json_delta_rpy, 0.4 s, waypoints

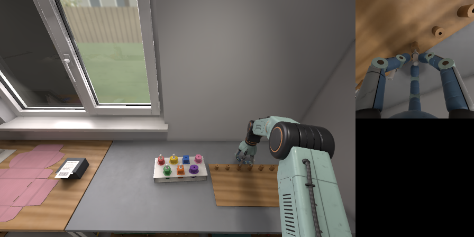R 597 -166 108, -1 1 -100, 91 42 0, 18, tips 0 -18 146, 14 8 147, -14 9 147. Base. Camera 57 213 799, 81 3 -58, 4 -100 0

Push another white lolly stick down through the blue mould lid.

{"arm": {"position": {"x": -0.2, "y": 0.1, "z": -6.5}, "rotation": {"roll": 0.0, "pitch": -0.1, "yaw": 0.0}, "grip": 0.00, "thumb": {"thumb_x": 0.0, "thumb_y": 9.0, "thumb_z": -0.1}, "index": {"index_x": -4.2, "index_y": -2.9, "index_z": -0.7}, "middle": {"middle_x": 4.2, "middle_y": -2.8, "middle_z": -0.7}}, "base": {"forward": 0.1, "left": 0.0, "turn_left": 0.0}}
